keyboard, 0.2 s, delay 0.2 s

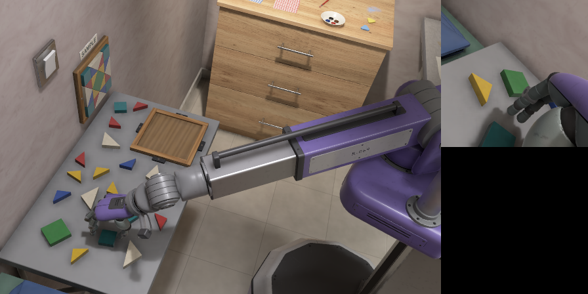R -161 1031 637, -11 99 1, -99 -11 12, 51, tips 15 14 122, 24 80 123, 6 81 123, -9 31 79, -18 32 71. Base. Camera 1071, 9 73 68, 99 -12 0

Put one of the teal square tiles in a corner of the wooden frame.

> a1 f5 w1 x10 thumb 0 6 0 index 0 -4 0 middle 0 -7 0
